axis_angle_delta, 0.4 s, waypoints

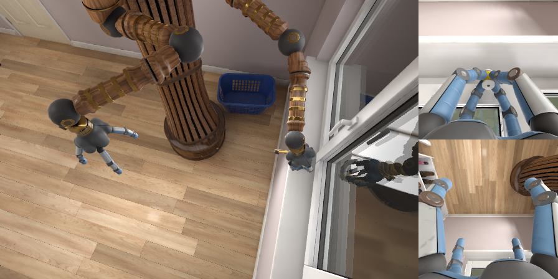R 519 -498 412, 0 0 -100, 0 100 0, 195, tips 0 -110 179, 109 0 179, 0 109 179, -109 0 179. L 924 276 68, 29 29 -91, -96 5 -29, 13, tips 0 16 178, 16 0 177, 0 -16 177, -16 0 177. Camera 1035 -262 1247, -38 14 -91, 48 87 -6

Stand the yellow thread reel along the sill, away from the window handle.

right position: 0.0 0.0 0.0; rotation: -0.04 -1.00 0.07 0.1
left position: -0.1 -0.1 1.0; rotation: -0.23 0.96 0.16 0.2; gripper: 0.0; thumb: 0.0 -0.4 -0.2; index: -0.6 0.0 -0.4; middle: 0.0 0.7 -0.3; ring: 0.7 0.0 -0.3
